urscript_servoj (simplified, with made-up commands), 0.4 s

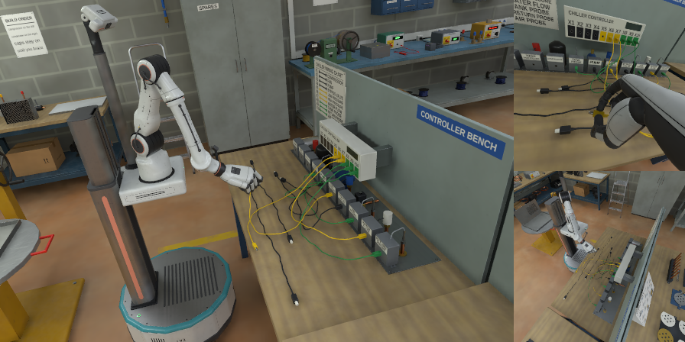R joints 42 18 146 -42 -46 63, 484 -154 67, 29 34 -89, 89 -45 12, 0, tips 25 53 154, 29 82 156, 9 64 89, -14 60 79, -31 59 72. Torso joints 546. Base. Camera 284 -1569 912, 14 87 -47, 97 -22 -11
servoj([0.7280, 0.3214, 2.5437, -0.7301, -0.7966, 1.0960])
rq_move(255)
set_thumb([0.025, 0.053, 0.154])
set_index([0.029, 0.082, 0.156])
set_middle([0.009, 0.064, 0.089])
set_ring([-0.014, 0.060, 0.079])
set_little([-0.031, 0.059, 0.072])
set_torso([0.546])
set_base([0.000, 0.000, 0.0000])

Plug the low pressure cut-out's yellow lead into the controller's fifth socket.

servoj([0.5675, 0.2381, 2.5630, -0.2072, -0.8888, 0.8570])
set_thumb([0.027, 0.073, 0.144])
set_index([0.029, 0.063, 0.145])
set_ring([-0.015, 0.060, 0.079])
set_little([-0.030, 0.059, 0.072])
set_base([0.000, 0.000, -0.0001])
